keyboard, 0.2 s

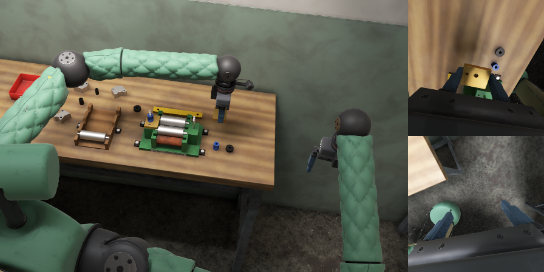R 430 993 732, 0 100 0, 97 0 -25, 110. L 129 1108 1066, 0 100 0, -12 -1 -99, 58. Base. Camera 1228, 4 76 65, 100 -6 0

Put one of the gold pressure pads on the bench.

R> a1 L> d12 f39 w5 x10
